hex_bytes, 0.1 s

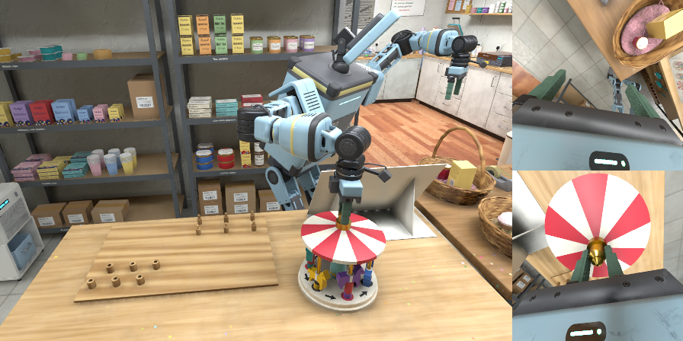R 221 493 731, -1 100 1, -6 1 -100, 27. L 860 347 1451, 0 100 0, -69 0 -72, 110. Base. Camera 727, -1 44 90, 100 2 0

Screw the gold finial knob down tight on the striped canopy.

7FF7FA8007F580FA95FFF800800800800800800000800800800
